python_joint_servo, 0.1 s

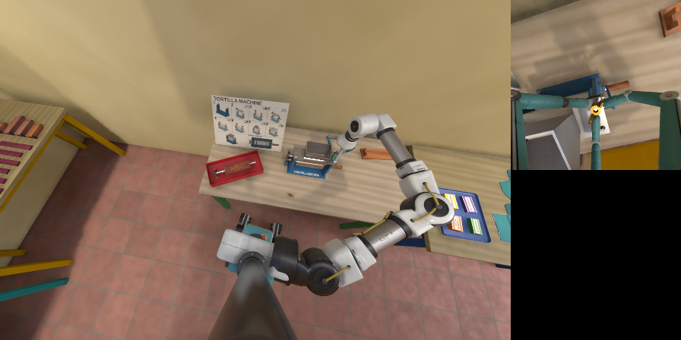R joints 110 50 -110 80 -79 84 -24, 605 -284 152, 1 1 -100, -62 -78 -1, 25, tips 0 -20 167, 16 10 167, -16 9 167. Torso joints 319. Base. Camera 84 7 1018, 34 11 -93, 28 -96 -1
arm.servo_j([1.914, 0.871, -1.915, 1.394, -1.371, 1.469, -0.414])
arm.gripper.move(0.025)
arm.move_thumb(0.000, -0.020, 0.167)
arm.move_index(0.016, 0.010, 0.167)
arm.move_middle(-0.016, 0.009, 0.167)
torso.move(0.319)
base.move(0.000, 0.000, 0.000)

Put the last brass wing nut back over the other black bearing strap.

arm.gripper.move(0.029)
arm.move_thumb(0.000, -0.021, 0.167)
arm.move_index(0.019, 0.011, 0.167)
arm.move_middle(-0.018, 0.010, 0.167)
